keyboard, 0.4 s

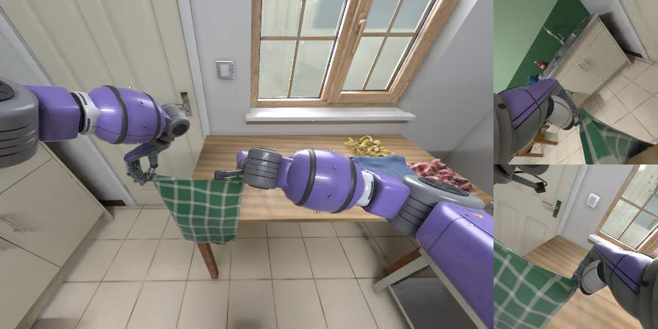R -23 373 383, -18 96 22, -4 -23 97, 0, tips 6 50 119, 18 46 123, 4 58 127, -13 48 122. L -325 377 382, -10 96 -27, 99 10 2, 0, tips 20 -47 121, 16 -56 125, 4 -49 123, -12 -49 122. Base. Head 0 40. Camera 1374, 0 64 77, 100 0 0

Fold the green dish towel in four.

R> d5 f1 w1 L> d4 f1 w1
